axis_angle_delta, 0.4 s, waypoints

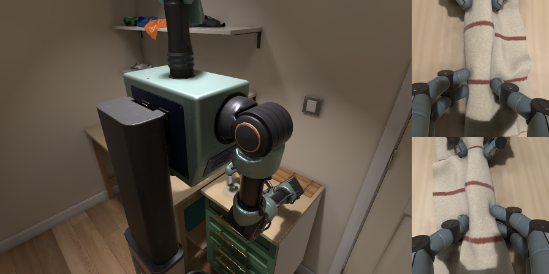R 434 -43 23, 11 64 -76, 99 -4 12, 25, tips 0 -22 145, 12 20 147, -12 22 146. L 435 79 23, 4 -49 -87, -100 4 -7, 24, tips 0 21 145, 12 -21 146, -12 -21 146. Base. Camera -306 -472 816, 60 65 -48, 72 -69 -3

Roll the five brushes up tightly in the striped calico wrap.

right position: 0.0 0.0 0.0; gripper: 2.4; thumb: 0.0 0.1 0.0; index: 0.0 0.0 0.0; middle: 0.0 -0.1 -0.1
left position: 0.0 0.0 0.0; rotation: 0.13 0.10 -0.99 0.1; gripper: 2.6; thumb: 0.0 0.1 0.1; index: 0.0 -0.1 0.1; middle: 0.0 0.0 0.1
